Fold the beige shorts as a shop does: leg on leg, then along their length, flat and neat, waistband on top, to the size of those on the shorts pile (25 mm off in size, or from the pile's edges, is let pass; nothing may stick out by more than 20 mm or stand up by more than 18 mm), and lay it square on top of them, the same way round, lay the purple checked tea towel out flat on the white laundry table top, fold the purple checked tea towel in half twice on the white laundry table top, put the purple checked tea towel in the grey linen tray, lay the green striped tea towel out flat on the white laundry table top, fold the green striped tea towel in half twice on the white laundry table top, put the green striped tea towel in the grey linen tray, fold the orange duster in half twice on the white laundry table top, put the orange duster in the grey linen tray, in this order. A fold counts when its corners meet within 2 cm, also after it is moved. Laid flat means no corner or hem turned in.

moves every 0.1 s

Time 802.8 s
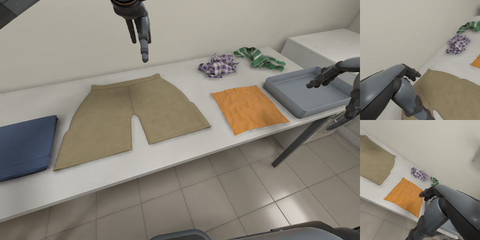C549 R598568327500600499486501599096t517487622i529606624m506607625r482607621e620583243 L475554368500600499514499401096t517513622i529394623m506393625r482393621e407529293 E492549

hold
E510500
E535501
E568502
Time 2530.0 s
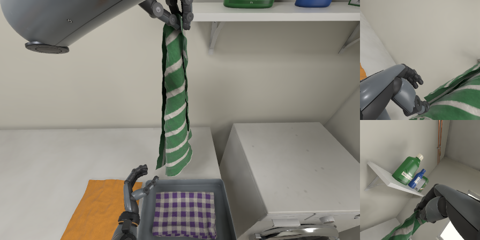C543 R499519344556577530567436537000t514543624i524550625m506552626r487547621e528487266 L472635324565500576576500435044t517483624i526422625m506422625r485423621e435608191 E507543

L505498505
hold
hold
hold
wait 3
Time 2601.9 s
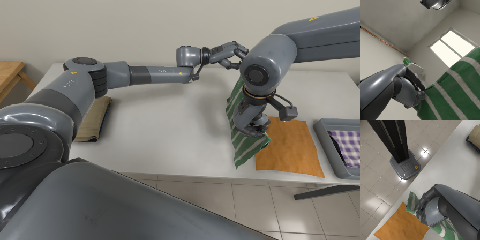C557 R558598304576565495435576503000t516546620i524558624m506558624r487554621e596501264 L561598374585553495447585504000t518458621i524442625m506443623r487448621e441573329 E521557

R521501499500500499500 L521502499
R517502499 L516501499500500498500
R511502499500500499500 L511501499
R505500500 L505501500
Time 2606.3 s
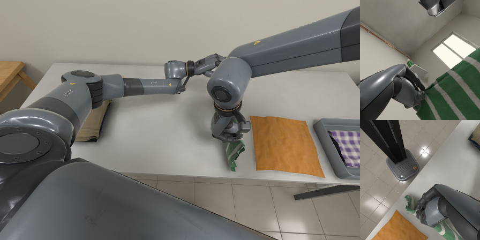C557 R544611305577564496436577503000t516546620i524558624m506558624r487554621e584506277 L548610375589546495454589503000t518458621i524442625m506443623r487448621e435579325 E521557

R480508500 L480508501
R481507501 L481508501
R481508501 L481509501
R482509501 L482509500
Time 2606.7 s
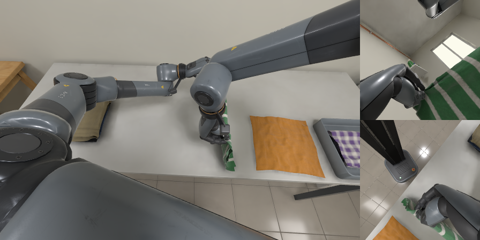C557 R535614306577564496436577503000t516546620i524558624m506558624r487554621e577509282 L539614376589546495454589503000t518458621i524442625m506443623r487448621e431580324 E521557

R483510500 L482510501
R483511501 L483511501500500501500
R484513501501500501500 L484512500500500502500
R485513500 L485513500500501503500
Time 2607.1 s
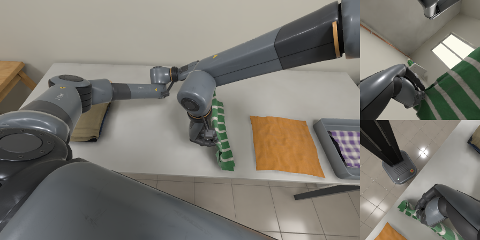C557 R528620306576565496436576504000t516546620i524558624m506558624r487554621e571513287 L532619376588547495453588503000t518458621i524442625m506443623r487448621e427580322 E521557

R485514500500500501500 L485514501
R485515501500500502500 L485514501500500502500
R485515501 L486515500500500502500
R485515500 L485515500500500502500
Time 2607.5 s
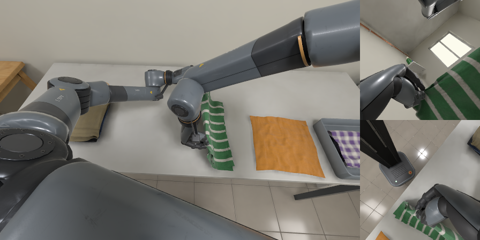C557 R521626307575566496434575504000t516546620i524558624m506558624r487554621e565518290 L525625377586550495450587503000t518458621i524442625m506443623r487448621e426581321 E521557

R485515500500500501500 L485516500500500502500
R486515501 L485515501500500502500
R486515501500500501500 L486514500500500503500
R485515500 L486514500500500503500e498499500
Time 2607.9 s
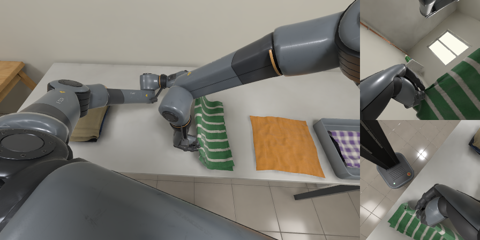C557 R515633307575567496434575504000t516546620i524558624m506558624r487554621e559524293 L518632377584553495447585503000t518458621i524442625m506443623r487448621e425583320 E521557

R485514500501500502500 L485514501500500503500
R485514501 L485514501500500503500
R485514501500500501500 L485514500500500503500
R485515500500500501500 L486514500500500503500
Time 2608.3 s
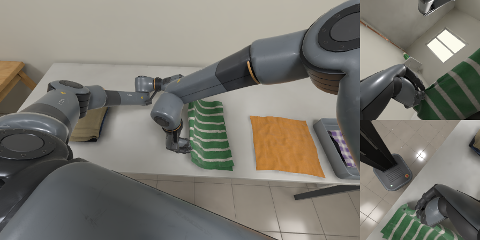C557 R508640307573568496432573504000t516546620i524558624m506558624r487554621e553530295 L512639377582557495443582503000t518458621i524442625m506443623r487448621e425583320 E521557

R486515500 L486514500500500503500
R486514501500500502500 L485515500500500503500
R485514501 L485515500500500503500
R485514500 L485514501500500503500
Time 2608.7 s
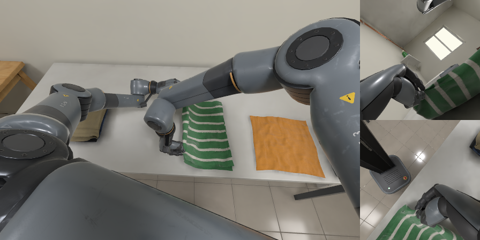C557 R501646308572569496431572504000t516546620i524558624m506558624r487554621e548536295 L505645377579561495439580503000t518458621i524442625m506444623r487448621e425585319 E521557

R485514500501500501500e492521501 L485513501501500503500
R485514501501500502500e498525501 L485513500501500503500e501502499
R485513501e498525500 L485513501500500503500e504504499
R484513501500500502500e495525499 L485512501500500503500
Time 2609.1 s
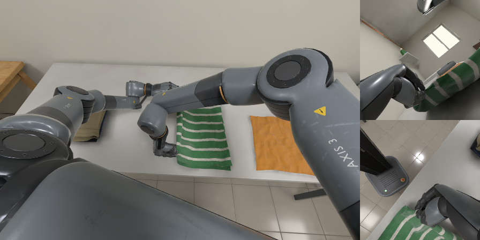C557 R494652308571570496430571505000t516546620i524558624m506558624r487554621e546547296 L498651378577564496436577504000t518458621i524442625m506444623r487448621e426587318 E521557

R484513500500499502500e495525498 L484513500500500503500
R483512501500499502500e495525497 L482512500500500503500
R483511501501500503500e494523497 L483511501500500503500
R483511500501500503500e496522495 L483511501500500503500
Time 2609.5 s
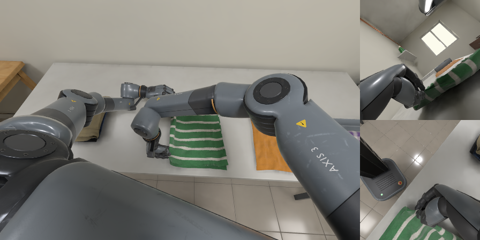C557 R487657309568573496427568505000t516546621i524558624m506558624r487554621e543557294 L491657378574567496433574504000t518458621i524442625m506444623r487448621e428589317 E521557

R484511500500500502500e494522494 L484510501500500503500
R485510501500500502500e492520494 L485510500500500503500
R487508501501500502500e495518494 L486509500500500503500
R490506500e496513495 L490506500
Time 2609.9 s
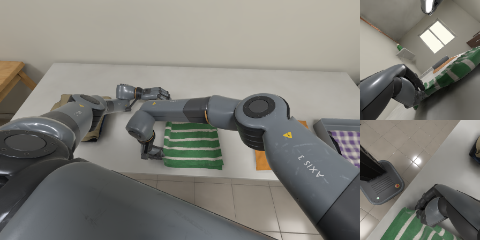C557 R480662309566575496425566505000t516546621i524558624m506558624r487554621e541567292 L484661379571570496430571504000t518458621i524442624m506444623r487448621e431593316 E521557

R493504500500500501500e497510496 L493504500500500501500
R497502500
hold
R500500500 L500500500
